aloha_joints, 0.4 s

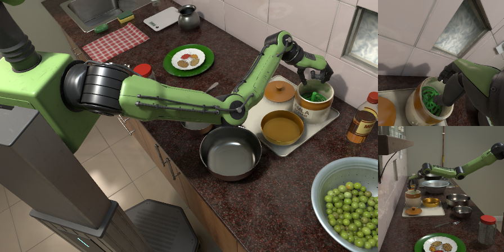R joints 32 46 67 -79 55, 527 -645 155, 2 -17 -99, 26 -95 17, 42, tips 15 19 124, 24 75 125, 6 77 125, -10 42 60. Torso joints 769. Base. Camera -327 -575 894, 58 31 -76, 31 -94 -15
[0.560, 0.811, 1.163, -1.381, 0.968, 0.43, 0.015, 0.019, 0.124, 0.024, 0.075, 0.125, 0.006, 0.077, 0.125, -0.010, 0.042, 0.060, 0.769, 0.000, 0.000, 0.000]

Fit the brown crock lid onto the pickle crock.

[0.622, 0.692, 1.218, -1.371, 0.821, 0.49, 0.015, 0.015, 0.124, 0.024, 0.078, 0.125, 0.006, 0.078, 0.125, -0.010, 0.041, 0.066, 0.769, 0.000, 0.000, 0.000]
